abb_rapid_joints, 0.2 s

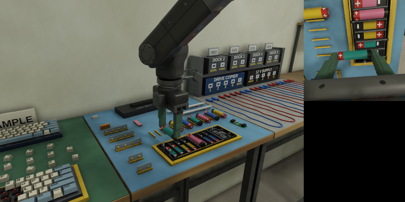R joints -24 30 102 -1 48 114, 463 103 57, 1 -1 -100, -100 0 -1, 64. Torso joints 429. Base. Camera 17 410 337, 82 -46 -34, -50 -87 -2
MoveAbsJ [-23.5,30.0,101.5,-0.6,48.1,114.2], vmax, fine, tool0;
g_MoveTo 64.2;
Set_torso [429.1];
Set_base [0.0,0.0,0.0];

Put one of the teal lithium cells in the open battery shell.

MoveAbsJ [-27.2,28.1,105.8,0.0,46.1,117.4], vmax, fine, tool0;
g_MoveTo 58.2;
Set_base [0.1,0.0,0.0];
